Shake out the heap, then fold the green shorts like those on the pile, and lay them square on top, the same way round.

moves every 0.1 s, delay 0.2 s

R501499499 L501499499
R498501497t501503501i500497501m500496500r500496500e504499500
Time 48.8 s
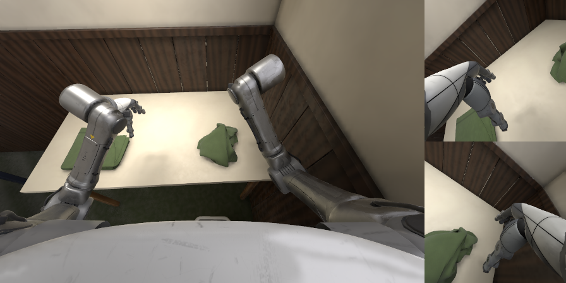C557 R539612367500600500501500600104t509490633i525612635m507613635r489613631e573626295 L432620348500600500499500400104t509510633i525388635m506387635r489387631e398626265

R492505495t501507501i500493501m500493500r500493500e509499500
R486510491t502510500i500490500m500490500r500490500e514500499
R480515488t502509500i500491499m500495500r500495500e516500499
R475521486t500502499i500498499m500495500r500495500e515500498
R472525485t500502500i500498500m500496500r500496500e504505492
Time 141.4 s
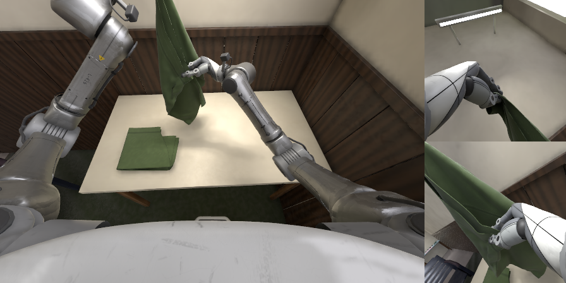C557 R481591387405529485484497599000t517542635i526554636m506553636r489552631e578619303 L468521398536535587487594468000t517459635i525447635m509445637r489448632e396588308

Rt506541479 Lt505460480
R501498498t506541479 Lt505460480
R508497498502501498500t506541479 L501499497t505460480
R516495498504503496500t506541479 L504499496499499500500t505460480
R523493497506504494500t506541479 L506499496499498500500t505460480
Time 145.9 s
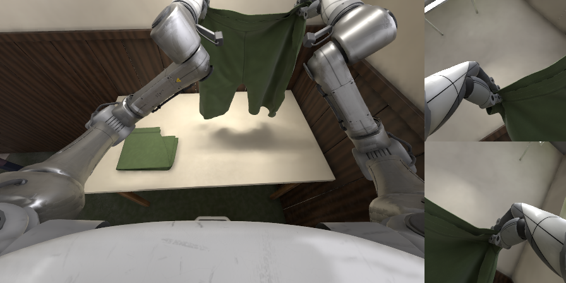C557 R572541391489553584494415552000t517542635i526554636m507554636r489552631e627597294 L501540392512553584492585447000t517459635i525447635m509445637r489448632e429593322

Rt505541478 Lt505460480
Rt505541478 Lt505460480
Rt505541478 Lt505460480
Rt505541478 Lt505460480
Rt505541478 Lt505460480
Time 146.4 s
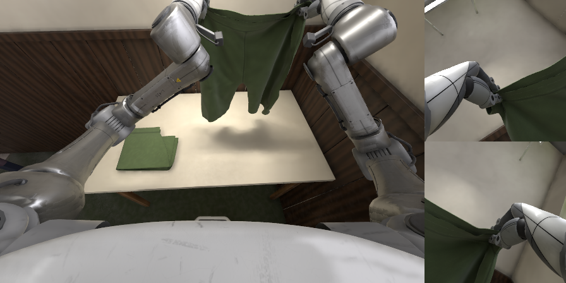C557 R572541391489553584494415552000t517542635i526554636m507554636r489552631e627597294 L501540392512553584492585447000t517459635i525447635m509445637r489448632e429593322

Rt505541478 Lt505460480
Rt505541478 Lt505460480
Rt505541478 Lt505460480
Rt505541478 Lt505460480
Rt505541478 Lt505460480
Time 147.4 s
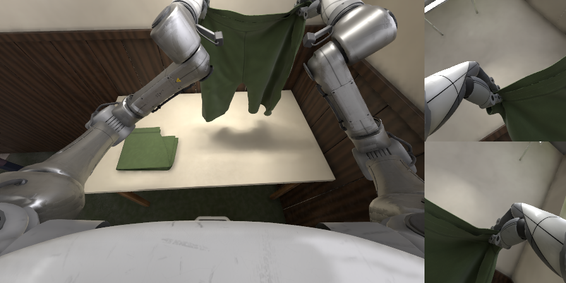C557 R572541391489553584494415552000t517542635i526554636m507554636r489552631e627597294 L501540392512553584492585447000t517459635i525447635m509445637r489448632e429593322

Rt505541478 Lt505460480
Rt505541478 Lt505460480
Rt505541478 Lt505460480
Rt505541478 Lt505460480
R499495500t505541478 L498495500t505460480
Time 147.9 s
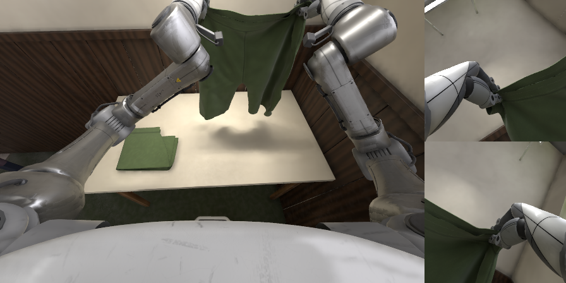C557 R572541391489553584494415552000t517542635i526554636m507554636r489552631e627597294 L501540392512553584492585447000t517459635i525447635m509445637r489448632e429593322

R500491502499501500500t505541478e502489507 L497492503499499500500t505460480
R501489504498502499500t505541478 L496490504498498500500t505460480
R501489504498502499500t505541478 L496490504498498500500t505460480
R501489504499502500500t505541478 L496490504499498500500t505460480
R500490504499502500500t505541478 L496489504499498500500t505460480
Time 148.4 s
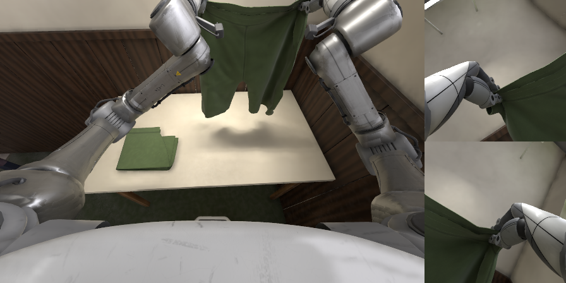C557 R573538393491555583494416554000t517542635i526554636m507554636r489552631e628594297 L501538394511555583493583445000t517459635i525447635m509445637r489448632e430591323

R500490504498502500500t505541478 L496490504498498500500t505460480
R501490503t505541478 L496490503498498500500t505460480
R500492501499501499500t505541478 L496493501t505460480
Rt505541479 Lt505460480
R499498498t505541479 Lt505460480
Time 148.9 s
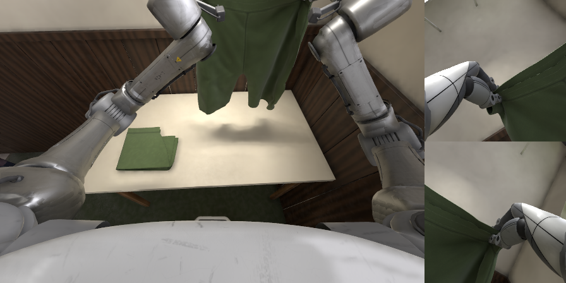C557 R574533396493557582496418557000t517542635i526554636m507554636r489552631e627588301 L499533396508558581494582443000t517459635i525447635m509445637r489448632e432586326

Rt505541478 L498498498t505460480
Rt505540478 Lt505460480
R499504501t505540479 L498504501t505460480
R499532513t505541479 L498533513t505460480e491520489
R499559524t505540479 L498560524t505460480e488534480
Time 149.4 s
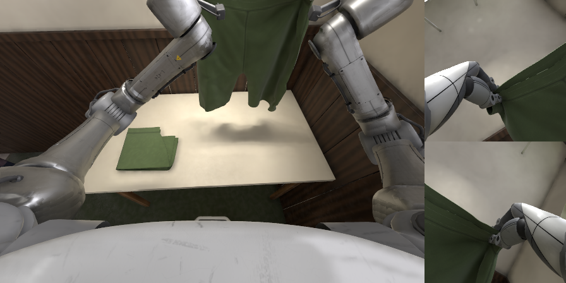C557 R574533396494558582496418557000t517542635i526554636m507554636r489552631e627587302 L499533397508558581494582443000t517459635i525447635m509445637r489448632e432585327

R499555519t505540479 L497555519t505460480e491532480
R499525504501500500500t505540479 L498525504t505460480e496516489
R500460483t505540479 L498460483t505460480e503480512
R500408470t505540479 L498409470t505460480e511447530
R500422475t505540479 L499423475t505460480e511452525
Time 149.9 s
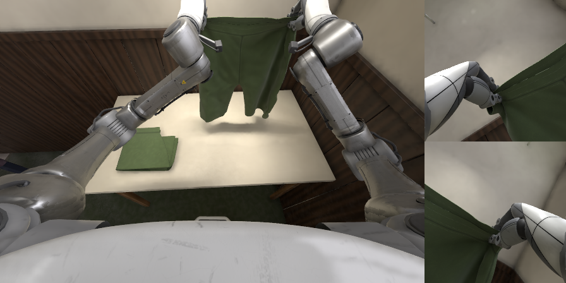C557 R574553403494558581496418557000t517542635i526554636m507554636r489552631e623601295 L499553404508558581495582442000t517459635i525447635m509445637r489448632e429597319

R499471491t505540479 L499473492t505460480
R499537515t505540479 L498539516t505460480
R499583529t505540479 L498586529t505460480e486553472
R499575521t505540479 L498578522t505460480
R499533502t505540479 L498535503t505460480
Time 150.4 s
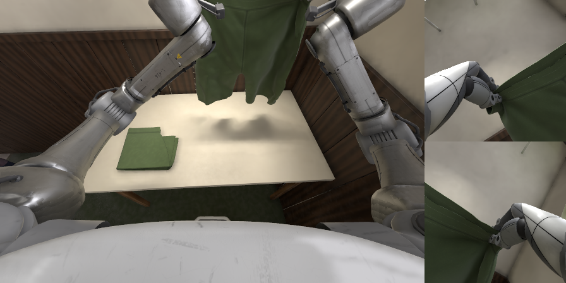C557 R574539401494557582496418557000t517542635i526554636m507554636r489552631e626588303 L499538401508558581495582442000t517459635i526447635m509445637r489449632e432585328

R499469480t505540479 L498471481t505460480
R500425468t505540479e517452522 L498428468t505460480e508461523
R500440475t505540479 L499442476t505460480e506465519
R499478491t505540479 L499480492t505460480
Rt505540479 Lt505460480
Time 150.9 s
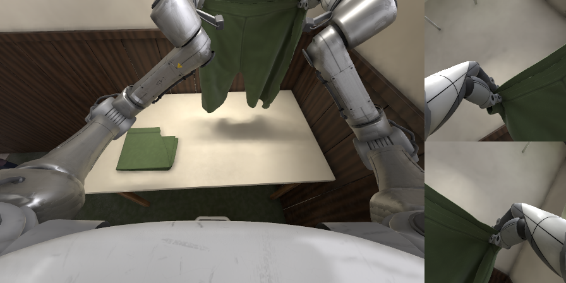C557 R574535396494556582496417556000t517542635i526554636m507554636r489552631e626592300 L499534397508557582495582444000t517459635i526447635m509445637r489449632e431589325

Rt505540479 Lt505460480
Rt505540479 Lt505460480
Rt505540479 Lt505460480
Rt505540479 Lt505460480
Rt505540479 Lt505460480
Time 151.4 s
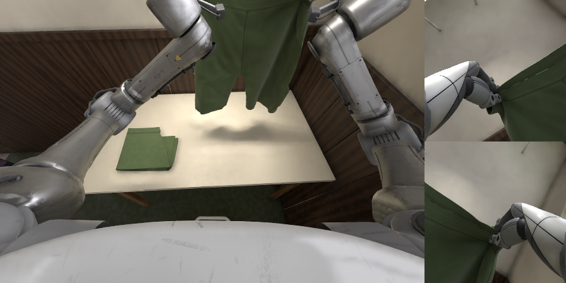C557 R574534396494557582496418557000t517542635i526554636m507554636r489552631e627588301 L499533396508558581494582443000t517459635i526447635m509445637r489449632e432585326

Rt505540479 Lt505460480
Rt505540479 Lt505460480
Rt505540479 Lt505460480
Rt505540479 Lt505460480
Rt505540479 Lt505460480
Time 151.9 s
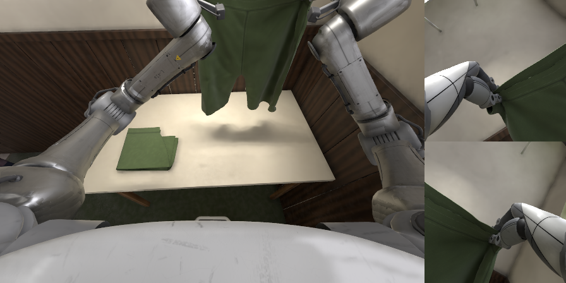C557 R574534396494557582496418557000t517542635i526554636m507554636r489552631e627588301 L499533396508558581494582443000t517459635i526447635m509445637r489449632e432585327

Rt505540479 Lt505460480
R499498498t505540479 Lt505460480
Rt505540479 Lt505460480
Rt505540479 Lt505460480
Rt505540479 Lt505460480
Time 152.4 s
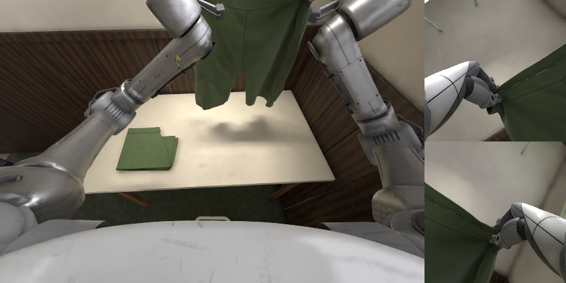C557 R574533396494557582496418557000t517542635i526554636m507554636r489552631e627588302 L499532396508557581494582443000t517459635i526447635m509445637r489449632e432585327

Rt505540479 Lt505460480
Rt505540479 Lt505460480
Rt505540479 Lt505460480
Rt505540479 Lt505460480
Rt505540479 Lt505460480
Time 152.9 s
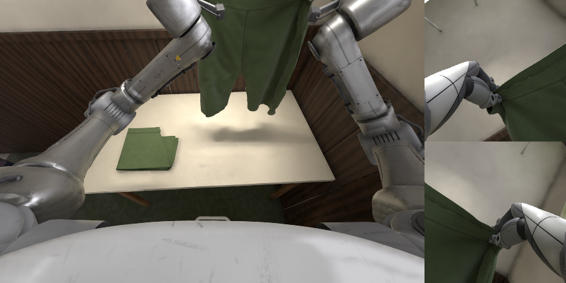C557 R574533396494557582496418557000t517542635i526554636m507554636r489552631e627588301 L499532396508557581494582443000t517459635i526447635m509445637r489449632e432585327

Rt505540479 Lt505460480
Rt505540479 Lt505460480
Rt505540479 Lt505460480
Rt505540479 Lt505460480
Rt505540479 Lt505460480
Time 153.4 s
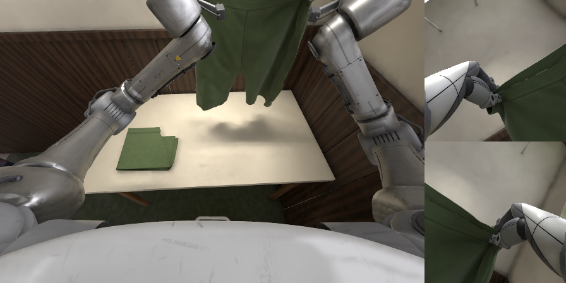C557 R574533396494557582496418557000t517542635i526554636m507554636r489552631e627588301 L499532396508558581494582443000t517459635i526447635m509445637r489449632e432585327

Rt505540479 Lt505460480
Rt505540479 Lt505460480
Rt505540479 Lt505460480
Rt505540479 Lt505460480
Rt505540479 Lt505460480
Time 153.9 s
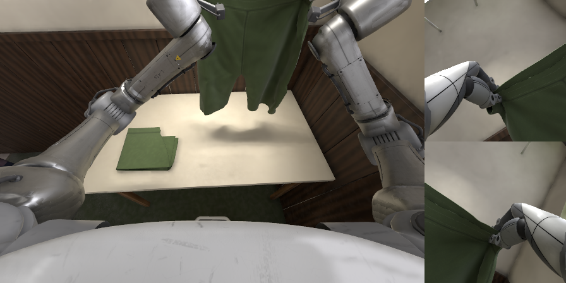C557 R574533396494557582496418557000t517542635i526554636m507554636r489552631e627588301 L499532396508557581494582443000t517459635i526447635m509445637r489449632e432585327

Rt505540479 Lt505460480
Rt505540479 Lt505460480
Rt505540479 Lt505460480
Rt505540479 Lt505460480
Rt505540479 Lt505460480
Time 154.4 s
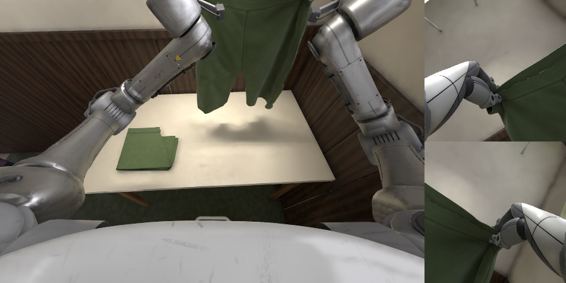C557 R574533396494557582496418557000t517542635i526554636m507554636r489552631e627588301 L499532396508558581494582443000t517459635i526447635m509445637r489449632e432585327

Rt505540479 Lt505460480
Rt505540479 Lt505460480
Rt505540479 Lt505460480
Rt505540479 Lt505460480
Rt505540479 Lt505460480
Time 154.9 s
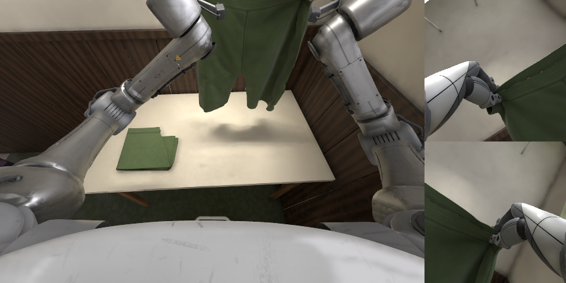C557 R574533396494557582496418557000t517542635i526554636m507554636r489552631e627588301 L499532396508557581494582443000t517459635i526447635m509445637r489449632e432585327

Rt505540479 Lt505460480
Rt505540479 Lt505460480
Rt505540479 Lt505460480
Rt505540479 Lt505460480
Rt505540479 Lt505460480
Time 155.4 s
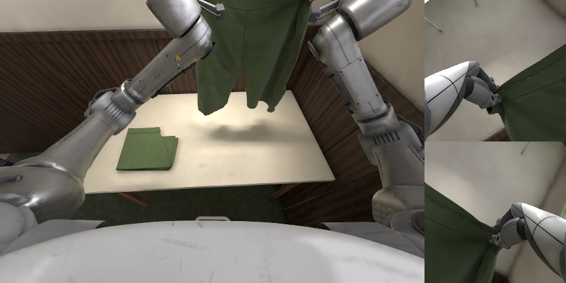C557 R574533396494557582496418557000t517542635i526554636m507554636r489552631e627588301 L499532396508558581494582443000t517459635i526447635m509445637r489449632e432585327

Rt505540479 Lt505460480
Rt505540479 Lt505460480
Rt505540479 Lt505460480
Rt505540479 Lt505460480
Rt505540479 Lt505460480
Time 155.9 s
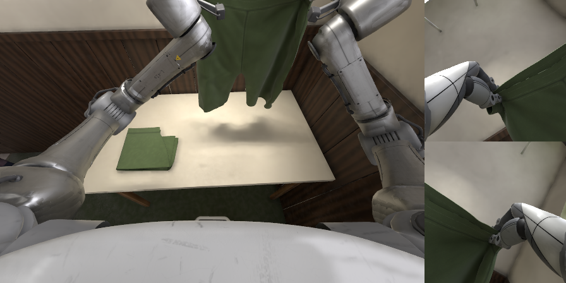C557 R574533396494557582496418557000t517542635i526554636m507554636r489552631e627588301 L499532396508558581494582443000t517459635i526447635m509445637r489449632e432585327

Rt505540479 Lt505460480
Rt505540479 Lt505460480
Rt505540479 Lt505460480
R499499501t505540479 L498501503t505460480
R499499507t505540479 L498502508t505460480
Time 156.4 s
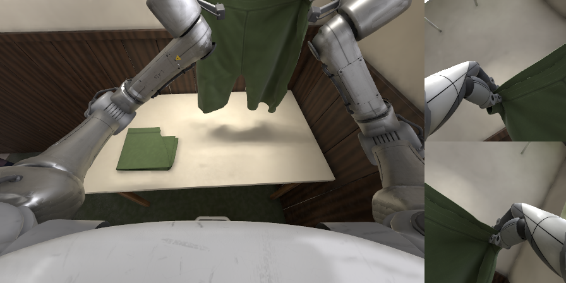C557 R574533396494557582496418557000t517542635i526554636m507554636r489552631e627588301 L499532396508557581494582443000t517459635i526447635m509445637r489449632e432585327

R499501514501500500500t505540479 L498504515501500500500t505460480
R499503521t505540479 L498506522t505460480
R499505527502500500500t505540479 L498508528502500500500t505460480
R499507531t505540479 L499509532t505460480
R499509532502500500500t505540479 L499511533502500499500t505460480e501501500
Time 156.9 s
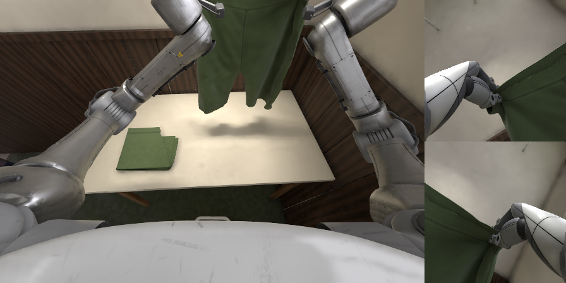C557 R574535404493557582496418556000t517542635i526554636m507554636r489552631e624588304 L499534404507557582494582443000t517459635i526447635m509445637r489449632e432585327

R499509532502500500500t505540479 L498512533t505460480e501501500
R499510531503500500500t505540479 L498514532502500500500t505460480e503502500
R499512530t505540479 L498515531502501500500t505460480e505502500
R499513530502500500500t505540479 L498516531502501500500t505460480e507502500
R499513530t505540479 L499517531t505460480e510501501
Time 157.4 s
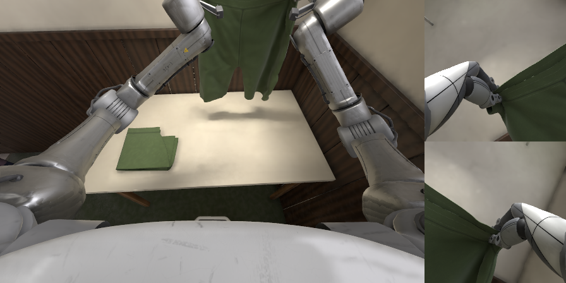C557 R574540420493554584496416554000t517542635i526554636m507554636r489552631e617590309 L500539421507555583495584445000t517459635i526447635m509445637r489449632e434584327

R499515532t505540479 L499519532501500499500t505460480e512500502
R499518534t505540479 L499521534t505460480e514497503
R499519533t505540479 L499523534t505460480
R499521529t505541478 L498525531t505460480
R499522522t505541478 L498527523t505460480
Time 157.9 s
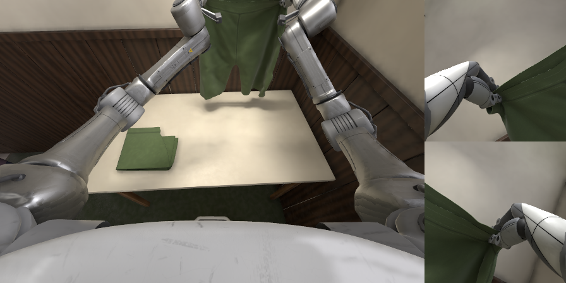C557 R574548439493553584496415553000t517542635i526554636m507554636r489552631e607590314 L500547439508553584495585447000t517459635i526447635m509445637r489449632e439583328

R499524514t505540479 L499527514t505460480
R499525504500500499500t505540479 L499529504t505460480
R499526495498500499500t505540479 L499531495498500501500t505460480
R500528487498501500500t505541479 L498531487497500501500t505460480
R500530482498501500500t505541479 L498531481497501500500t505460480e492519491
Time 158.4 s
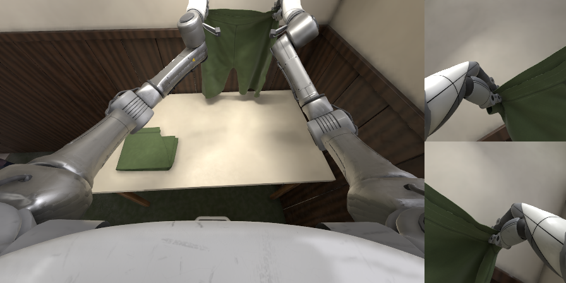C557 R574562450493554584496416553000t517542635i526554636m507554636r489552631e598594316 L500561450508553584495585447000t517459635i526447635m509445637r489449632e446585327

R499530480497500500500t505540478 L498532479497500500500t505460480e491520489
R498529479497500500500t505540478 L498531479497500500500t505460480
R499528479497500499500t505541478e507515484 L499530480496500500500t505460480
R499528479497500499500t505540479e508514484 L499528480496500501500t505460480
R500527479496500500500t505540479e506515484 L499527478497500501500t505460480
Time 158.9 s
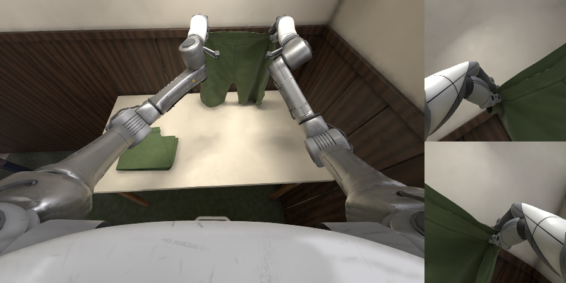C557 R574579441494558581496418558000t517542635i526554636m507554636r489552631e599605308 L500579442508558581495582442000t517459635i526447635m509445637r489449632e441597321

R499527478496499500500t505540479e504516483 L498527477497500500500t505460480
R499525477497499500500t505540479e504515482 L498526477497500500500t505460480
R499525476497500499500t505540479 L499525476497500500500t505460480
R499525475497500499500t505540479 L499525476496500500500t505460480
R499525475497500500500t505540479 L499525475496500500500t505460480
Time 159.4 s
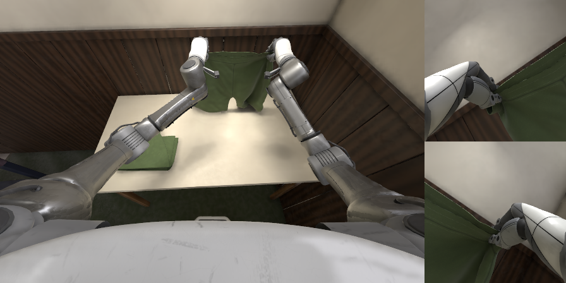C557 R574595430494563578496422563000t517542635i526554636m507554636r489552631e603615297 L500594431507563577494578437000t517459635i526447635m509445637r489449632e437608313

R499524475497500500500t505540479 L499525475497500501500t505460480
R499524475497500499500t505540479 L499524475497500501500t505460480e494514484
R499524475496500499500t505540479 L499524475497500500500t505460480e493513484
R499524475496500500500t505540479 L498524475497500500500t505460480
R499524475497500500500t505540479 L499524475497500500500t505460480
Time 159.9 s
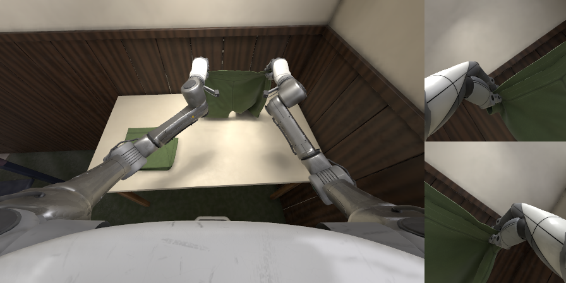C557 R574609417494567574495426567000t517542635i526554636m507554636r489552631e605624284 L500609418507568573493574433000t517459635i526447635m509445637r489449632e434618304

R499524475497500500500t505540479 L499524475497500500500t505460480
R499524475497500499500t505540479 L499524475497500500500t505460480
R499524475497499499500t505540479 L499523474497500500500t505460480e494511483
R499524474497499500500t505540479 L499523474496500501500t505460480
R499523473497500500500t505540479 L499523474496500501500t505460480
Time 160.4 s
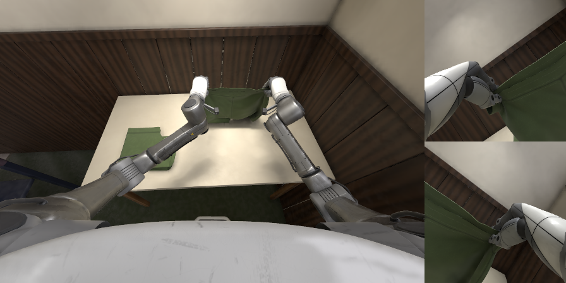C557 R574624402495572570495430571000t517542635i526554636m507554636r489552631e605630271 L499624403507572569494570429000t517459635i526447635m509445637r489449632e432626293

R499523474496500499500t505540479e503505478 L499523474497500500500t505460480
R499522474496500499500t505540479e504504478 L499523473497500500500t505460480
R500522473497500500500t505540479e500506476 L499522473497500500500t505460480
R499522473497500500500t505540479e498506475 L498522473497500500500t505460480
R499522473497500500500t505540479e498505476 L498522473497500500500t505460480
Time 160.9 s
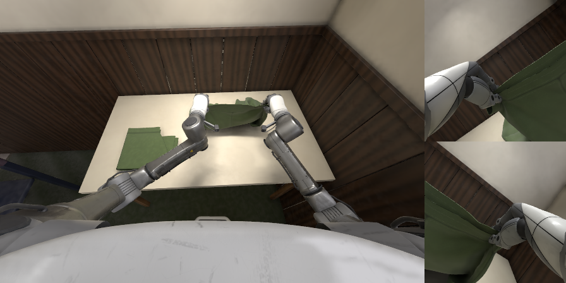C557 R574638388495576565494435576000t517542635i526554636m507554636r489552631e606635257 L499637389506576565493565424000t517459635i526447635m509445637r489449632e429632282

R499522473497500500500t505540479 L499522473497500501500t505460480
R499522473497500499500t505540479 L499522473496500501500t505460480
R499522473496500499500t505540479 L499521473496500500500t505460480
R499522472496500500500t505540479 L499521473496500500500t505460480e495505480
R500521472496500500500t505540479 L499521472496500500500t505460480e495505481
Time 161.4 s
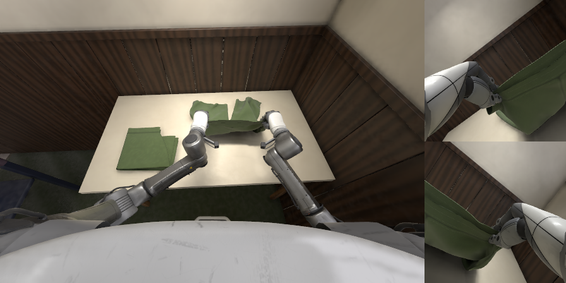C557 R573650374496579561494439579000t517543635i526554636m507554636r489552631e604638243 L499650374505580560492560421000t517459635i526447635m509445637r489449632e427638270

R500520472496500499500t505540479 L499521472496500500500t505460480e496505480
R499520472496500499500t505540479 L499521472496500500500t505460480
R499520472496500500500t505540479 L499520472496500501500t505460480
R499520471496500500500t505540479 L499519471496501501500t505460480
R500518471496500500500t505540479 L499518471496500500500t505460480
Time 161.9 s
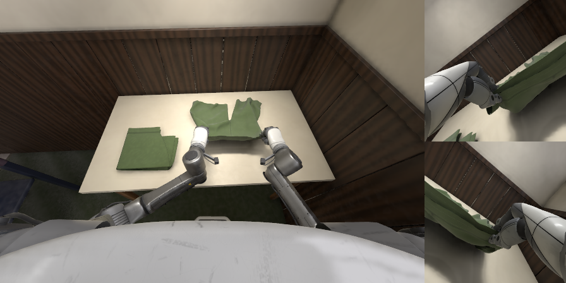C557 R573661360496583555494445583000t517543635i526554636m507554636r489552631e602639228 L499661361505583555493555417000t517459635i526447635m509445637r489449632e425641258

R499517470496500500500t505540479 L499518470496500500500t505460480e496502480
R499517470496500499500t505540479 L499518469496500500500t505460480e495501481
R500517470497500499500t505540479 L499517470497500500500t505460480
R500516469497500500500t505540479 L499515469497500500500t505460480
R499515468496500500500t505540479 L499515468496500501500t505460480
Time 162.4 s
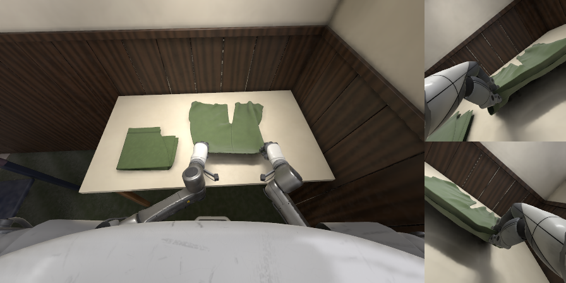C557 R573672344496587549494451587000t517543635i526554636m507554636r489552631e600638214 L499672345505587549492549413000t517459635i526447635m509445637r489449632e424642246

R499513469496500499500t505540479 L499513470496500501500t505460480
R500511473497500500500t505540479 L500511473497500500500t505460480e496499484
R500509479498499500500t505540479 L500509478498500500500t505460480
R500506485t505540479 L499507484498500500500t505460480
R500503490499500500500t505540479 L499503491t505460480
